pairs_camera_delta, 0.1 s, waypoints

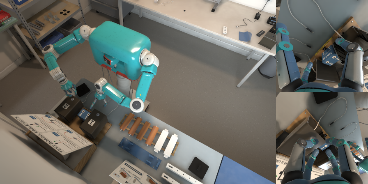R -494 5 1290, 20 60 78, 89 21 -39, 32, tips 0 -22 123, 22 0 123, 0 24 123, -21 0 123. L -297 73 1334, -21 60 77, 77 59 -25, 88, tips 0 53 123, 96 0 108, 0 -48 123, -96 0 109. Base. Camera 1337, 2 -53 -85

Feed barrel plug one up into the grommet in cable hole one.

R: position x=+18 y=-22 z=+1 rotation rx=-5.1 ry=+11.6 rz=-3.5 grip=-2 thumb thumb_x=+0 thumb_y=+0 thumb_z=+0 index index_x=+0 index_y=+0 index_z=+0 middle middle_x=+0 middle_y=-2 middle_z=+0 ring ring_x=+0 ring_y=+0 ring_z=+0 | L: position x=+6 y=-20 z=+66 rotation rx=+5.0 ry=+5.4 rz=-7.4 grip=-23 thumb thumb_x=+0 thumb_y=-10 thumb_z=+0 index index_x=+0 index_y=+0 index_z=+0 middle middle_x=+0 middle_y=+16 middle_z=-10 ring ring_x=+0 ring_y=+0 ring_z=+0 | base forward=+1 left=+0 turn_left=+0.0
